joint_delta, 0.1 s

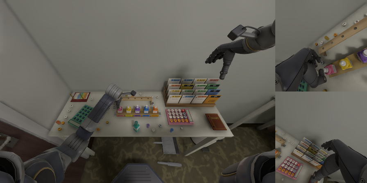R joints 68 92 -50 95 79 -96 24, 481 -343 435, 0 0 -100, 100 0 0, 96, tips 15 -12 123, 21 106 124, 4 106 125, -13 107 122, -28 104 102. L joints 21 34 -51 91 5 -95 38, 513 135 105, -18 8 -98, -97 -17 16, 12, tips 16 -29 102, 17 -68 108, 6 -43 74, -10 -40 66, -22 -39 60. Torso joints 635. Base. Head 0 48. Camera 108 -2 695, 67 0 -74, 0 -100 0

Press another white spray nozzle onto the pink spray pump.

R496502499495499500500500 L503488494485492518500505t503505506i500500500m500500499r500500500l500500500 T499 B500500500 E500500
